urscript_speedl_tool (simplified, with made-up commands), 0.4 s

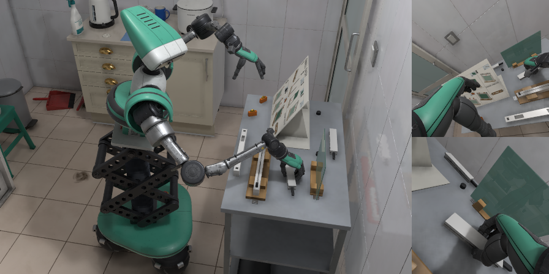R 349 1251 1347, 0 100 1, 100 0 5, 26, tips 16 24 124, 21 66 125, 4 65 125, -13 64 122, -28 63 109. L 172 921 1599, 0 100 0, -100 0 -6, 96, tips 15 12 123, 21 -106 124, 4 -106 125, -13 -107 122, -28 -104 102. Base. Camera 2049, -1 61 79, 100 1 0

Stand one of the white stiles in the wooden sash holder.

right: speedl(in_tool([0.000, 0.000, -0.009, -0.01, -0.02, -0.02]), a=5)
right: rq_move(226)
right: set_thumb([0.000, 0.000, 0.000])
right: set_index([0.001, -0.003, -0.001])
right: set_middle([0.000, -0.003, -0.001])
right: set_ring([0.002, -0.002, -0.003])
right: set_little([0.000, 0.000, 0.000])
left: speedl(in_tool([0.000, 0.000, 0.000, 0.00, 0.00, 0.00]), a=5)
left: rq_move(0)
left: set_thumb([0.000, 0.000, 0.000])
left: set_index([0.000, 0.000, 0.000])
left: set_middle([0.000, 0.000, 0.000])
left: set_ring([0.000, 0.000, 0.000])
left: set_little([0.000, 0.000, 0.000])
set_base([0.000, 0.000, 0.000])
